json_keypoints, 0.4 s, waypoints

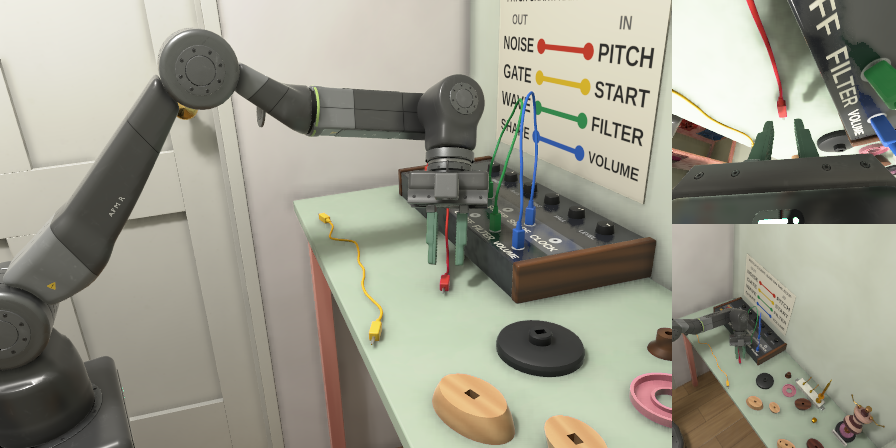R 633 -240 46, -33 -37 -87, 74 -67 0, 27. Base. Camera 199 -816 401, 39 84 -38, 89 -45 -8
{"arm": {"points": [673.4, -195.3, 150.4, 616.0, -224.3, 46.5, 650.8, -255.5, 46.5]}, "base": [0.0, 0.0, 0.000]}

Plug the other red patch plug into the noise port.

{"arm": {"points": [672.5, -196.3, 121.0, 615.5, -224.4, 16.6, 650.2, -255.6, 16.5]}, "base": [0.1, 0.2, 0.000]}
